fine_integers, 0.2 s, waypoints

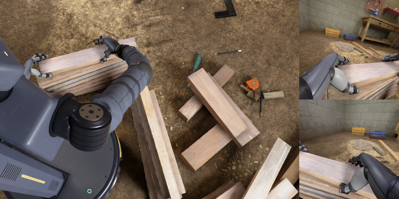R 532 58 272, -27 53 -80, 75 64 17, 85, tips 15 -4 124, 21 96 127, 4 97 125, -13 97 121, -25 94 107. L 361 256 272, 60 -55 -58, -75 -63 -18, 85, tips 15 3 124, 20 -96 127, 4 -98 125, -12 -98 121, -27 -94 107. Camera -72 -447 1575, 33 13 -93, 39 -92 1
53189,5850,27193,-10195,-23822,-5533,8510,1514,-354,12428,2109,9582,12710,383,9730,12513,-1263,9730,12134,-2533,9404,10720,36117,25613,27203,23055,-12031,12957,8548,1492,343,12438,2049,-9590,12705,432,-9820,12481,-1220,-9836,12145,-2731,-9436,10706

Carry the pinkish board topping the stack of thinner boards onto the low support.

52896,5832,26835,-10232,-23745,-5515,7628,1517,448,12437,2101,10390,12531,387,8928,12512,-1256,8758,12132,-2812,9568,10698,36126,25650,27028,23071,-12025,12929,7635,1491,-398,12445,2145,-10391,12527,436,-8912,12548,-1216,-9023,12143,-2738,-8282,10923
